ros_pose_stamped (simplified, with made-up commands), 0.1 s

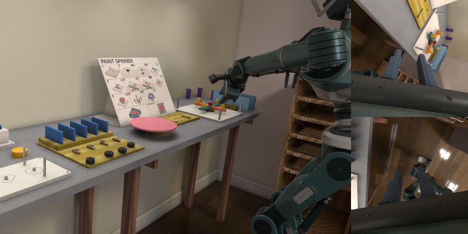R 285 -379 179, 0 0 -100, -87 -50 0, 29. L 358 283 173, 56 -53 -63, 33 -56 76, 30. Base. Camera -158 1379 389, 53 -81 -25, -82 -57 10
right_pose: {position: {x: 0.2854, y: -0.3795, z: 0.1791}, orientation: {x: -0.866, y: 0.499, z: 0.000, w: 0.000}}
right_gripper: {position: 0.0290}
left_pose: {position: {x: 0.3575, y: 0.2834, z: 0.1729}, orientation: {x: 0.858, y: 0.283, z: 0.204, w: 0.377}}
left_gripper: {position: 0.0299}
base: {forward: 0.0000, left: 0.0000, turn_left: 0.000}

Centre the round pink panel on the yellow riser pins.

left_pose: {position: {x: 0.3753, y: 0.2847, z: 0.1677}, orientation: {x: 0.814, y: 0.325, z: 0.228, w: 0.425}}
base: {forward: 0.0002, left: 0.0000, turn_left: 0.000}
